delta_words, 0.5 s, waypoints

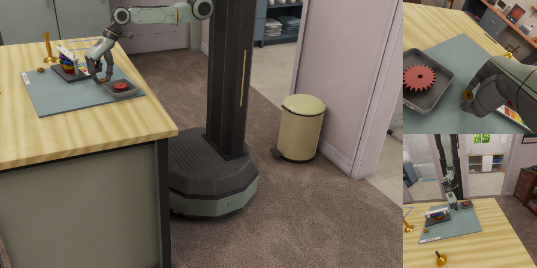R -392 649 1480, 4 100 -6, -79 0 -61, 12, tips 20 33 148, 21 77 150, 8 52 85, -13 49 75. Base. Camera 1418, 1 52 85, 100 -2 0

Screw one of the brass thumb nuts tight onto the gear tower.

R left 1 up 7 close 12t501509498i501492498m500500493r500501495 B500500500
